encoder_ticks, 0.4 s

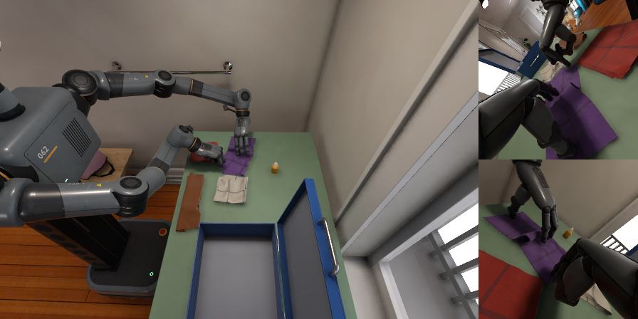R joints 73 -2 -95 74 24 -82 111, 526 215 26, 20 -2 -98, 98 -7 20, 0, tips 25 43 81, 24 48 124, 6 44 75, -13 40 67. L joints 56 53 -79 33 -32 76 52, 627 333 21, 17 -13 -98, 11 99 -11, 96, tips 17 9 122, 29 -106 123, 6 -107 125, -18 -107 121. Torso joints 621. Base. Camera 665 -450 825, -5 65 -76, 100 5 -2
2874,2027,962,2888,2326,1111,3315,0,25,43,81,24,48,124,6,44,75,-13,40,67,2682,2652,1147,2421,1683,2917,2637,96,17,9,122,29,-106,123,6,-107,125,-18,-107,121,621,0,0,2048

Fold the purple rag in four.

2880,2025,953,2884,2333,1119,3323,0,25,43,80,24,48,124,6,44,75,-13,40,67,2681,2641,1146,2402,1688,2925,2630,96,18,8,122,29,-106,123,6,-106,124,-18,-107,121,622,0,0,2048
